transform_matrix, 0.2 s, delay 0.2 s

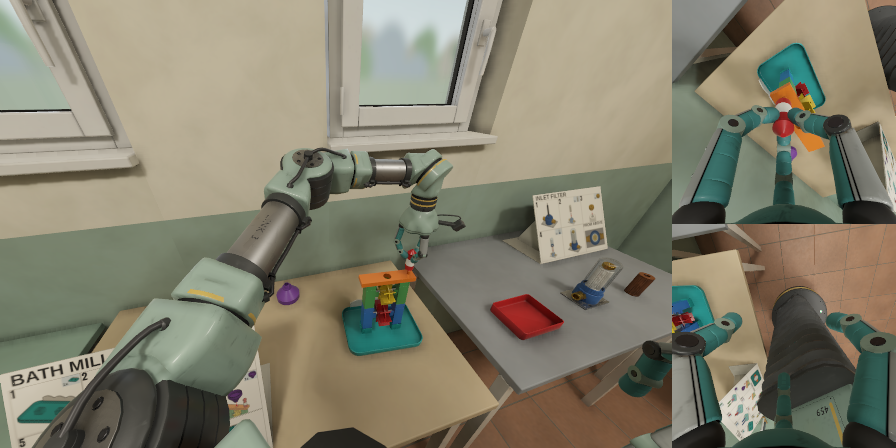R 345 -127 409, 2 1 -100, -95 -31 -2, 104, tips 0 -60 147, 52 30 146, -52 30 147. L 607 222 301, 0 0 -100, -65 -76 0, 13, tips 0 14 146, 13 -7 146, -13 -8 146. Base. Head 41 30. Camera 96 59 686, 66 56 -50, 65 -76 0
right matrix: 0.309 -0.951 0.017 0.345 -0.951 -0.309 0.005 -0.127 0.000 -0.017 -1.000 0.409; gripper: 0.104; thumb: 0.000 -0.060 0.147; index: 0.052 0.030 0.146; middle: -0.052 0.030 0.147
left matrix: 0.760 -0.650 0.004 0.607 -0.650 -0.760 0.003 0.222 0.001 -0.005 -1.000 0.301; gripper: 0.013; thumb: 0.000 0.014 0.146; index: 0.013 -0.007 0.146; middle: -0.013 -0.008 0.146
base: 0.000 0.000 0.000
head: 0.708 0.518

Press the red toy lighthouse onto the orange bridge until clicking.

right matrix: 0.309 -0.951 0.017 0.345 -0.951 -0.309 0.005 -0.126 0.001 -0.018 -1.000 0.409
left matrix: 0.760 -0.650 0.003 0.606 -0.650 -0.760 0.003 0.221 0.000 -0.005 -1.000 0.291; gripper: 0.000; thumb: 0.000 -0.006 0.136; index: -0.010 0.006 0.131; middle: 0.010 0.007 0.130
